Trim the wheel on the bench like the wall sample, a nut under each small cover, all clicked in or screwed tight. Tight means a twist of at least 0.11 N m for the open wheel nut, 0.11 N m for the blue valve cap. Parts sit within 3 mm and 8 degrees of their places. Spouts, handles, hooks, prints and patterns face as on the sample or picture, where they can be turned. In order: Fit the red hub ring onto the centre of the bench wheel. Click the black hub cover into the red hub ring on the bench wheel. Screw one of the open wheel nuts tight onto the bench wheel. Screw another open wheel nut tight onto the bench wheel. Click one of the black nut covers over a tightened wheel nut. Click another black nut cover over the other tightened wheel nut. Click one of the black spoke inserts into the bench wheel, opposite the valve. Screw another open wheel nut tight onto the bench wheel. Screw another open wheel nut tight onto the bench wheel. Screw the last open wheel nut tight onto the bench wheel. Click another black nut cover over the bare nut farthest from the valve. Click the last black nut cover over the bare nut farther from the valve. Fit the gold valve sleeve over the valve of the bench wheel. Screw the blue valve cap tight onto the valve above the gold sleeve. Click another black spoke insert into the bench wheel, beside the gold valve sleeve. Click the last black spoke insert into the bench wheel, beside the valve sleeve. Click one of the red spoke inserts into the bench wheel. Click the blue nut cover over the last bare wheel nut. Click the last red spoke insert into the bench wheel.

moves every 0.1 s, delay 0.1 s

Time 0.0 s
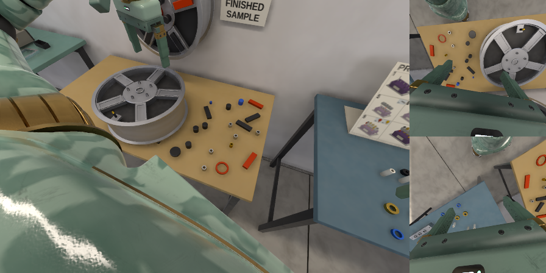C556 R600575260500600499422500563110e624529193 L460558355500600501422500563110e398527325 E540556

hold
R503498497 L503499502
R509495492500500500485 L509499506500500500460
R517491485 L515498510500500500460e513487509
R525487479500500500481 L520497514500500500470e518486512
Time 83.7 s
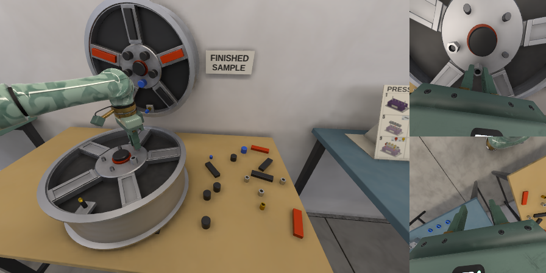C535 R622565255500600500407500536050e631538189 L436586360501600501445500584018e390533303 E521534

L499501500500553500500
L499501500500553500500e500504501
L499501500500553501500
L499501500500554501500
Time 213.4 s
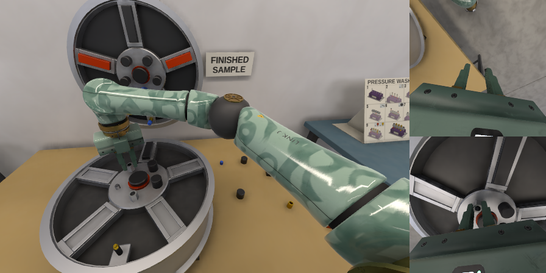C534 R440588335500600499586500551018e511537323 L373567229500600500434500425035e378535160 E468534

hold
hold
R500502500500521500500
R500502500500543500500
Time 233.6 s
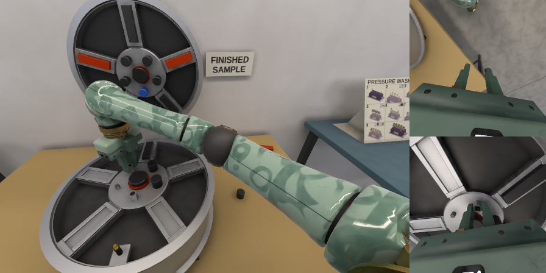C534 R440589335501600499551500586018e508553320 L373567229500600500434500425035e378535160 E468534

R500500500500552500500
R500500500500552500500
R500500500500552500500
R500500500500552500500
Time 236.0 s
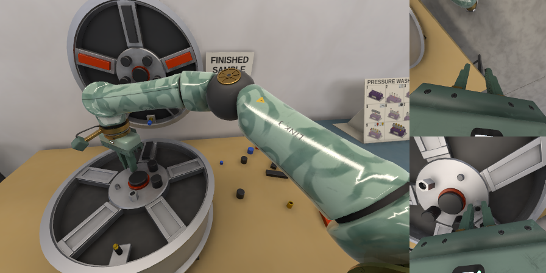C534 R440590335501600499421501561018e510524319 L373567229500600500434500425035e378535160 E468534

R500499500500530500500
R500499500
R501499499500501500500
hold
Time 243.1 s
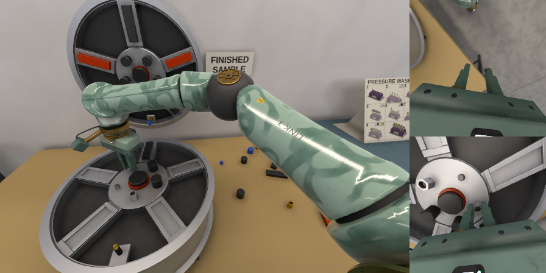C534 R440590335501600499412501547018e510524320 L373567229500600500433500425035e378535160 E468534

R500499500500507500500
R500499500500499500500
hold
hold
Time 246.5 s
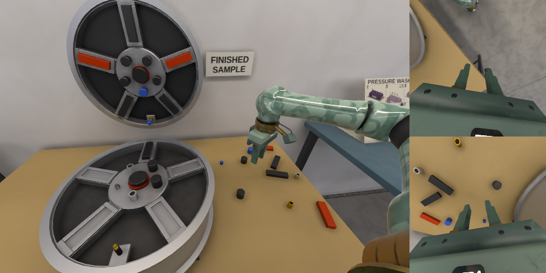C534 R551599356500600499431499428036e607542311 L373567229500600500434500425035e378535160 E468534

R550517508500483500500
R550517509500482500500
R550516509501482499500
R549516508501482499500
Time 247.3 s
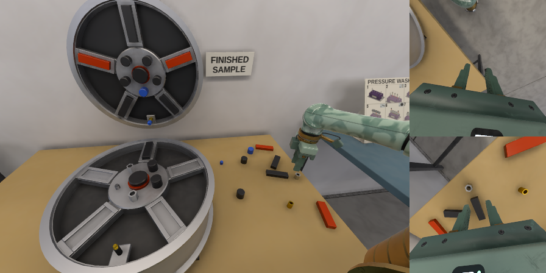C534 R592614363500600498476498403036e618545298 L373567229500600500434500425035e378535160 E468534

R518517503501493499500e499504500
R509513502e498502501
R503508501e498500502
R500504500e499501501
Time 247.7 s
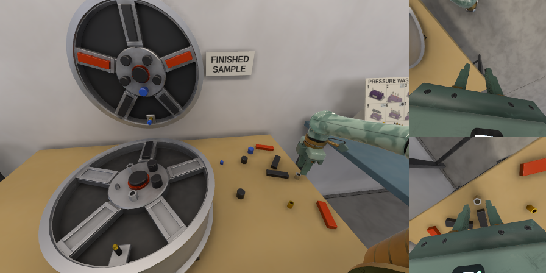C534 R597620364501600499482499402036e618546298 L373567229500600500434500425035e378535160 E468534

hold
hold
hold
hold
hold
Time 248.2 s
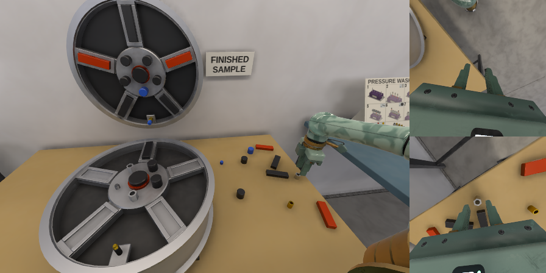C534 R597621364501600499482499402036e618546298 L373567228500600500434500425035e378535160 E468534

hold
R500507499
R500514500
R500516501
R500514500
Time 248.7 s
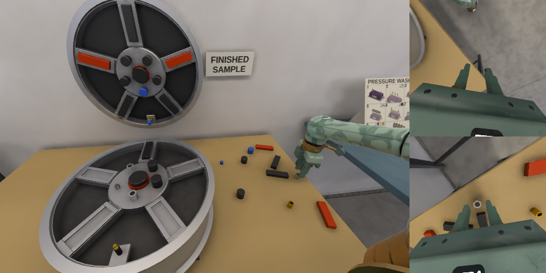C534 R597626364501600499481499402036e617546300 L373567228500600500433500425035e378535160 E468534

R500510499
R500506500
hold
hold
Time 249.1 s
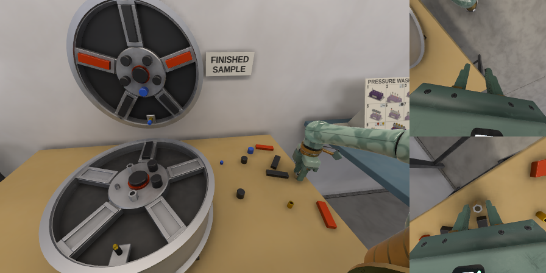C534 R597629364501600499482499402036e616546301 L373567228500600500434500425035e378535160 E468534

R500499499500500500464
hold
hold
hold
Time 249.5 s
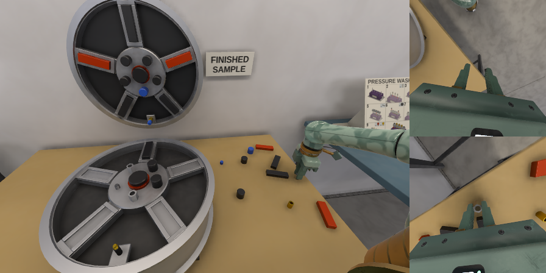C534 R597629364501600499482499402018e616546300 L373567228500600500434500425035e378535160 E468534

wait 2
R500490500
R498480499500499500500
R490471496500493500500
R480466494500487500500
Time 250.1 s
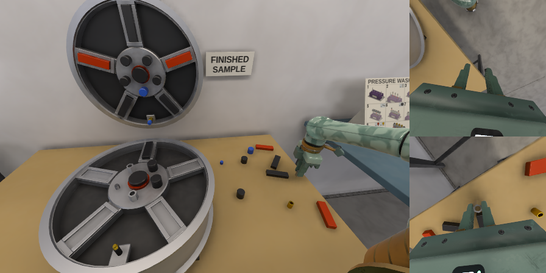C534 R595621363501600499486500401018e618546298 L373566228500600500434500425035e378535160 E468534

R469469492500484500500
R461475489499482500500
R457478488499482500500
R456480488499482501500
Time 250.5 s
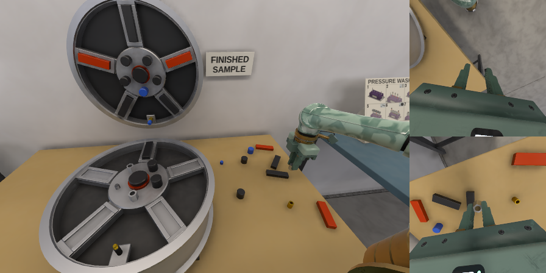C534 R579609359501600500512500401018e617545299 L373567228500600500434500425035e378535160 E468534

R455482487499481501500
R455482487500481500500
R456482487500482500500
R456482487500482501500
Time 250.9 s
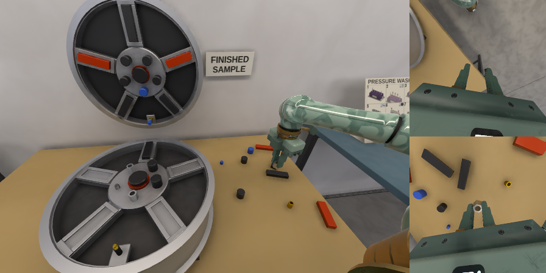C534 R559601353501600500539499408018e613544305 L373567228500600500434500425035e378535160 E468534

R455482488500481501500e482490521
R455482488499481500500e480487523
R456482487499482500500e476487523
R456482488500482500500
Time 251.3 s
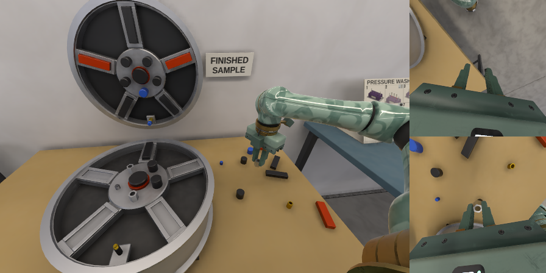C534 R539594348501600499564499423018e603539315 L373567229500600500434500425035e378535160 E468534

R456481488500482501500
R456482487500482501500
R456482487500482501500
R456483487500482500500
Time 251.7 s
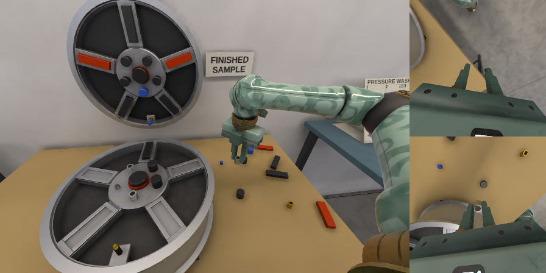C534 R520586342501600500583499444018e589534324 L373567229500600500434500425035e378535160 E468534

R455485487500482500500
R455487488500482501500e459486514
R454489487500482501500
R454491487500482501500
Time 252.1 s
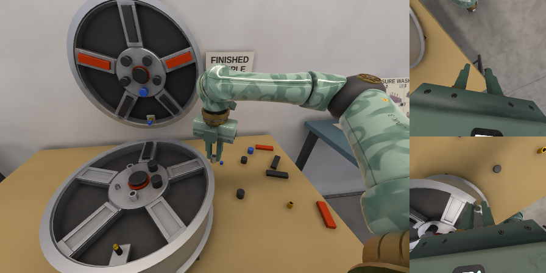C534 R500580337501600500595499469018e571528330 L373567229500600500434500425035e378535160 E468534

R453494487500482501500
R453497487500481500500
R453499487500481500500
R453499487500482501500
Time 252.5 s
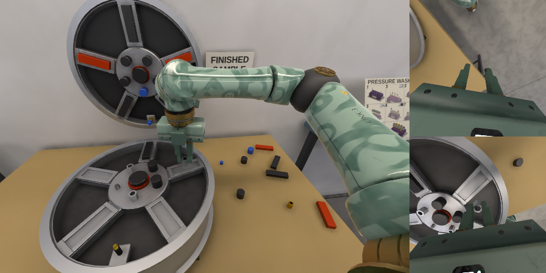C534 R479578331501600499600498498018e550527333 L373567229500600500434500425035e378535160 E468534

R453499487500482501500
R453500487500482501500
R453500488500482501500
R454501488500482501500
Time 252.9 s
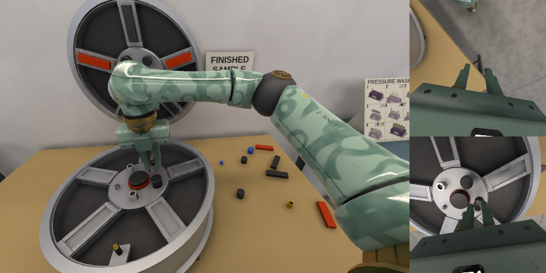C534 R458578324501600499597499526018e529529330 L373567229500600500434500425035e378535160 E468534

R456503488501483501500
R460505490501485501500
R469508492500489501500
R478511495500492501500
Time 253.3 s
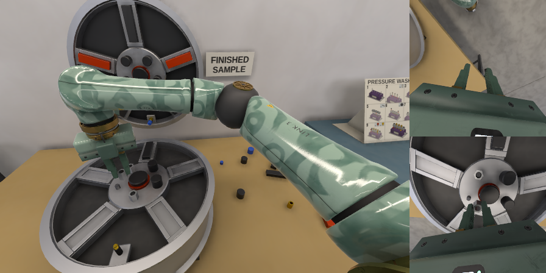C534 R440581319501600499588500547018e512533323 L373567229500600500434500425035e379535160 E468534

R489511498
R497509501
R501505501501500500500
hold
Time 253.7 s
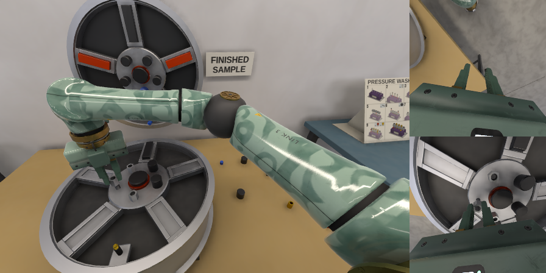C534 R437584319501600499586500550018e509536321 L373567229500600500433500425035e378535160 E468534

hold
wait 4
R500500500
R500502500
R500503500
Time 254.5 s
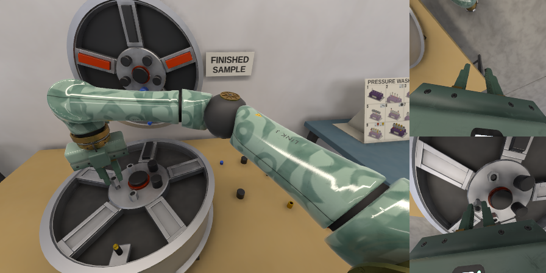C534 R437585319501600499587500550018e509536321 L373567229500600500434500425035e378535160 E468534

R500503500
R500503499
R501504499
R501505500
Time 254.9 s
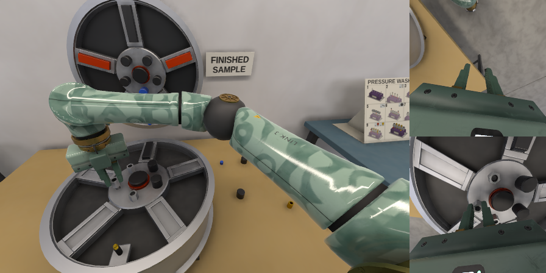C534 R437587319501600499587499550018e509537321 L373567229500600500434500425035e378535160 E468534

R500504500
R500503500
hold
hold
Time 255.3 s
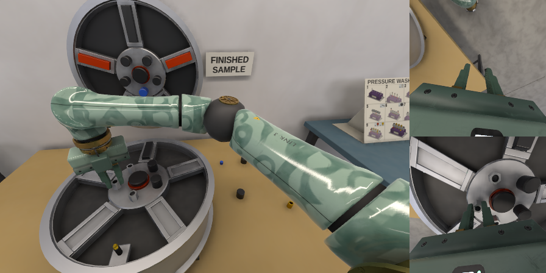C534 R437588319501600499586499550018e508538322 L373567229500600500434500425035e378535160 E468534

R500501500500522501500
R500501500500544501500
R500501500500551500500
R500501500500552500500e500484498
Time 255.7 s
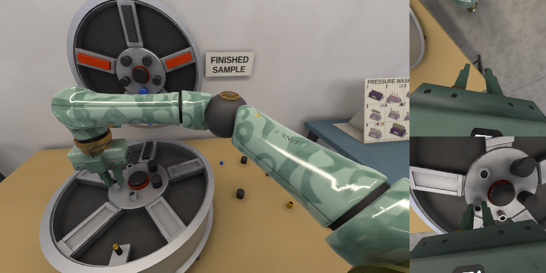C534 R437588319501600499600499500018e509534321 L373567229500600500434500425035e378535160 E468534

R500501500500552500500
R500501500500553500500
R499501500500553500500
R499501500500552500500e498483494
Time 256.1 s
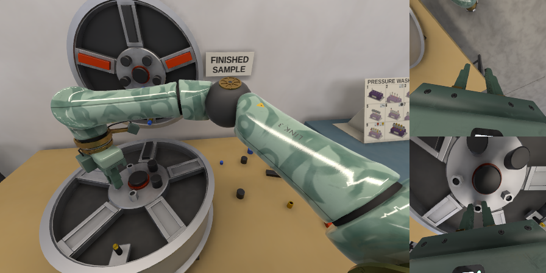C534 R437588319501600499570499428018e509527320 L373567229500600500434500425035e378535160 E468534

R499501500500552500500
R499501500500552500500
R499501501500552500500
R499501501500552500500
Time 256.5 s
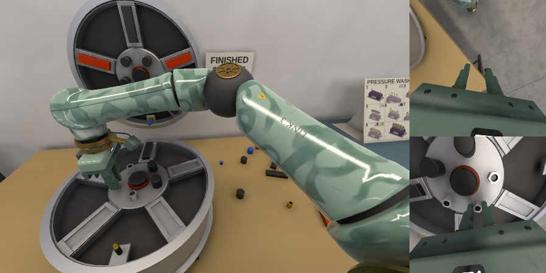C534 R437588319500600499498499400018e508521318 L373567229500600500433500425035e378535160 E468534

R499501501500552500500e498493496
R499501501500551500500e499499499
R499501501500552500500e499501500
R499500501500552500500e499501500
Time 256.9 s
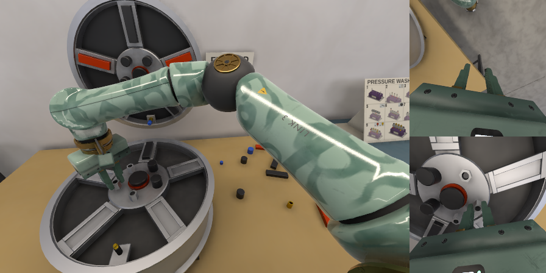C534 R437588319500600499428500431018e508519317 L373567229500600500433500425035e378535160 E468534

R499500501500552500500e499501500
R499500501500552500500e500501500
R499500502500552500500e498502500
R499500502500552500500
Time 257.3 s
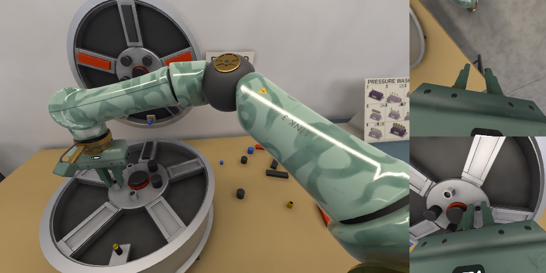C534 R437588319501600499400501503018e508519316 L373567229500600500434500425035e378535160 E468534

R500500502500552500500
R500500502500548500510
R500500502500530500500
R500500501
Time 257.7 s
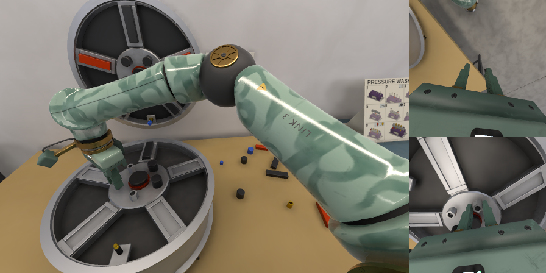C534 R437588319500600499422501563028e507515314 L373567229500600500433500425035e378535160 E468534

hold
R500499499501500500500
hold
hold
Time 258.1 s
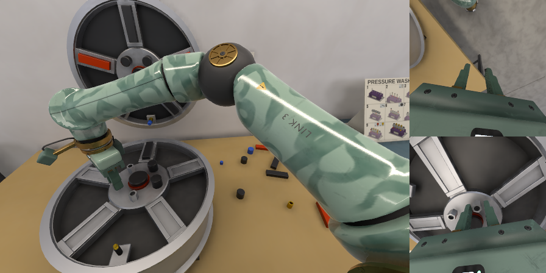C534 R437588319500600500423501564028e507515313 L373567229500600500434500425035e378535160 E468534

hold
R501499500500478500500
R501499500500455500500
R501500499499448500500
R500500499500448500500
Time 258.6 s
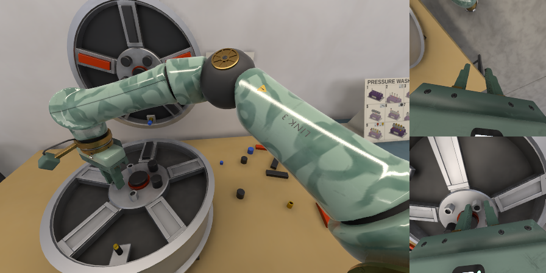C534 R437588319500600499403501526028e508519317 L373567229500600500433500425035e378535160 E468534

R500500500500448500500
R500500500500447500500
R501500500500448500500
R501500499500448500500
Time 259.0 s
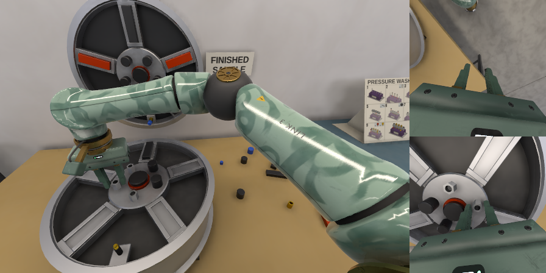C534 R437588319500600499415500448028e509527320 L373567229500600500434500425035e378535160 E468534

R500500499500448500500e500512503
R500500500500448500500
R501499500500448500500
R501499500500447500500
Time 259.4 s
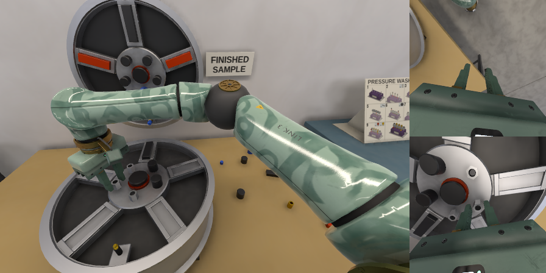C534 R437588319501600499478499402028e509533321 L373567228500600500434500425035e379535160 E468534

R500500499500447500500
R500500499500448500500
R500500500500448500500
R501500499500448501500
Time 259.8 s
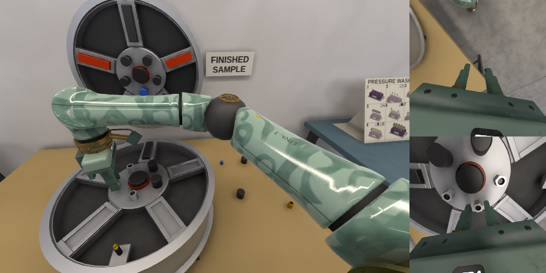C534 R437588319501600499555499417028e509539321 L373567229500600500434500425035e378535160 E468534

R501500499500448501500
R500500500500448500500
R500500500501448500500
R500500499500448500500
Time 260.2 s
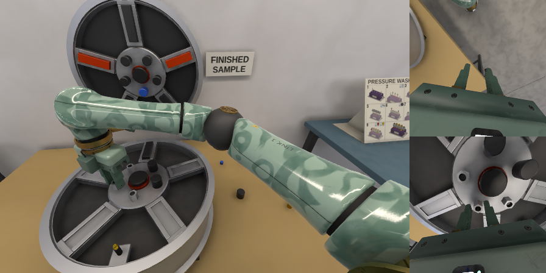C534 R437588319501600499598499482028e508546321 L373567228500600500434500425035e378535160 E468534

R501499499500447500500
R501499500500447501500
R500500500500448501500
R500500499500448500500
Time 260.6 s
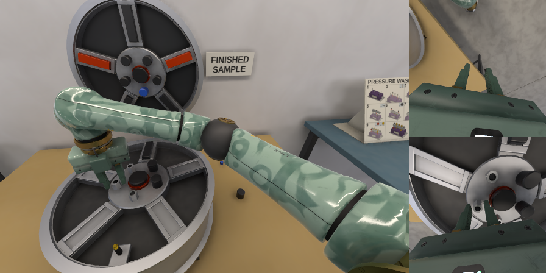C534 R437588319500600499581501559028e507552320 L373567229500600500433500425035e378535160 E468534

R500500499500448500500e497508496
R501500499500452500500e500501499
R501499500500470500500
hold
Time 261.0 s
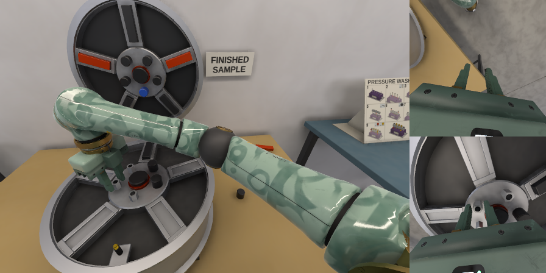C534 R437588319501600499521501598028e506554319 L373567229500600500433500425035e378535160 E468534

hold
R500500499500500500472
hold
hold
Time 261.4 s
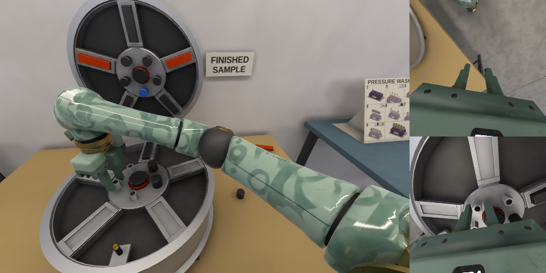C534 R437588319501600499517501599018e506554319 L373567229500600500433500425035e378535160 E468534

R501499500
hold
hold
R501499500501523500500
R501499500501545500500
